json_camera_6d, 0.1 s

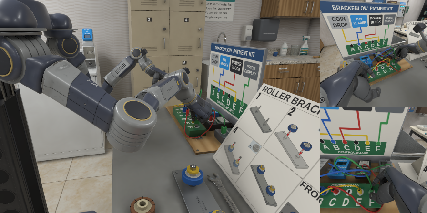R 157 49 860, -6 62 78, 98 17 -6, 5, tips 9 31 125, 16 60 126, 7 44 67, -10 42 59, -21 41 54. L 15 -67 989, 6 97 -25, -99 4 -11, 19, tips 16 -23 124, 15 -71 125, 7 -44 74, -10 -41 66, -21 -39 60. Base. Camera 426, 0 -94 -35
{"right": {"position": [0.157, 0.049, 0.860], "rotation": [0.164, -0.769, 0.618, 0.985, 0.166, -0.056], "gripper": 0.005, "thumb": [0.009, 0.031, 0.125], "index": [0.016, 0.060, 0.126], "middle": [0.007, 0.044, 0.067], "ring": [-0.010, 0.042, 0.059], "little": [-0.021, 0.041, 0.054]}, "left": {"position": [0.015, -0.067, 0.989], "rotation": [0.094, -0.255, -0.963, -0.994, 0.036, -0.106], "gripper": 0.019, "thumb": [0.016, -0.023, 0.124], "index": [0.015, -0.071, 0.125], "middle": [0.007, -0.044, 0.074], "ring": [-0.010, -0.041, 0.066], "little": [-0.021, -0.039, 0.060]}, "base": [0.000, 0.000, 0.000]}

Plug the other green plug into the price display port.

{"right": {"position": [0.157, 0.051, 0.860], "rotation": [0.150, -0.769, 0.621, 0.986, 0.160, -0.040], "gripper": 0.000, "thumb": [0.012, 0.043, 0.123], "index": [0.017, 0.050, 0.123], "middle": [0.007, 0.044, 0.066], "ring": [-0.010, 0.042, 0.059], "little": [-0.021, 0.041, 0.054]}, "left": {"position": [0.015, -0.066, 0.989], "rotation": [0.094, -0.254, -0.963, -0.994, 0.036, -0.106], "gripper": 0.019, "thumb": [0.016, -0.023, 0.124], "index": [0.015, -0.070, 0.125], "middle": [0.007, -0.044, 0.074], "ring": [-0.010, -0.041, 0.066], "little": [-0.022, -0.039, 0.059]}, "base": [0.000, 0.000, 0.000]}
